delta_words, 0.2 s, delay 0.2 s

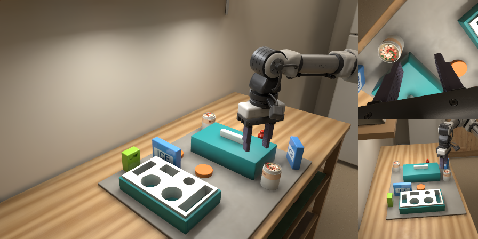R 211 390 658, 0 100 0, -95 0 -32, 49. Base. Camera 1413, 0 43 90, 100 -1 0

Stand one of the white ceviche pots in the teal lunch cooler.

R right 51 down 41 away 17 tipaway 0 open 17 B500500500
